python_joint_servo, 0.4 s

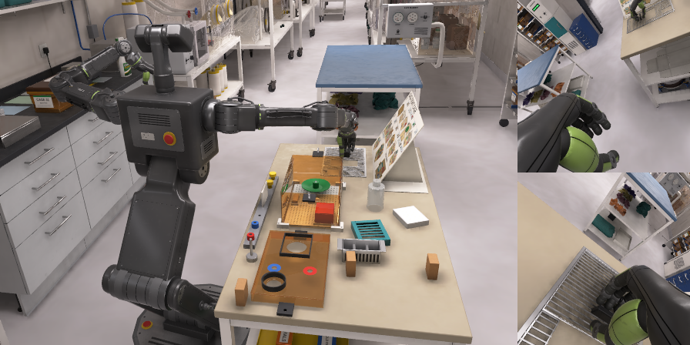R joints 80 65 -101 64 107 -34 -19, 567 -490 839, -1 0 -100, 98 17 -1, 22, tips 15 28 124, 21 65 125, 4 65 125, -13 66 122, -28 68 109. L joints 115 78 -91 108 114 -76 -18, 414 307 1113, 0 0 -100, -64 77 0, 31, tips 15 -24 125, 21 -70 126, 4 -70 125, -12 -70 122, -28 -73 109. Torso joints 407. Base. Camera -1280 -852 1665, 83 34 -44, 36 -93 -5
right.servo_j([1.389, 1.127, -1.756, 1.117, 1.861, -0.600, -0.324])
right.gripper.move(0.022)
right.move_thumb(0.015, 0.028, 0.124)
right.move_index(0.021, 0.065, 0.125)
right.move_middle(0.004, 0.065, 0.125)
right.move_ring(-0.013, 0.066, 0.122)
right.move_little(-0.028, 0.068, 0.109)
left.servo_j([2.005, 1.367, -1.580, 1.889, 1.988, -1.318, -0.306])
left.gripper.move(0.031)
left.move_thumb(0.015, -0.024, 0.125)
left.move_index(0.021, -0.070, 0.126)
left.move_middle(0.004, -0.070, 0.125)
left.move_ring(-0.012, -0.070, 0.122)
left.move_little(-0.028, -0.073, 0.109)
torso.move(0.407)
base.move(0.000, 0.000, 0.000)

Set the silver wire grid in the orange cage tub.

right.servo_j([1.384, 1.126, -1.754, 1.113, 1.864, -0.596, -0.327])
right.gripper.move(0.007)
right.move_thumb(0.016, 0.043, 0.120)
right.move_index(0.021, 0.058, 0.123)
right.move_middle(0.004, 0.061, 0.124)
right.move_ring(-0.013, 0.060, 0.122)
right.move_little(-0.028, 0.062, 0.109)
left.move_index(0.021, -0.069, 0.126)
